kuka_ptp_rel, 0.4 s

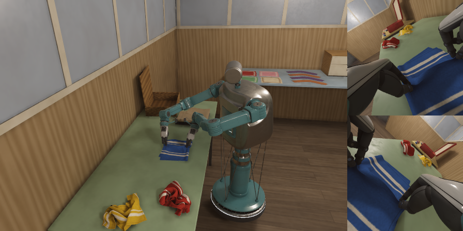R joints 71 22 -60 68 75 -62 -25, 611 -79 42, -3 2 -100, 50 87 0, 0, tips 13 37 124, 18 47 124, 6 45 63. L joints 88 1 -101 96 51 -110 160, 472 1 42, 21 -12 -97, -50 -87 0, 0, tips 16 -37 125, 17 -51 125, 6 -45 63. Torso joints 254. Base. Camera 1053 1473 1040, -28 -86 -43, -94 33 -3

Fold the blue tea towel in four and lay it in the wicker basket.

R: PTP_REL {A1 1.23, A2 0.39, A3 0.47, A4 1.34, A5 0.16, A6 -1.65, A7 1.34}
L: PTP_REL {A1 1.24, A2 0.30, A3 1.75, A4 1.26, A5 1.20, A6 -1.74, A7 -0.46}
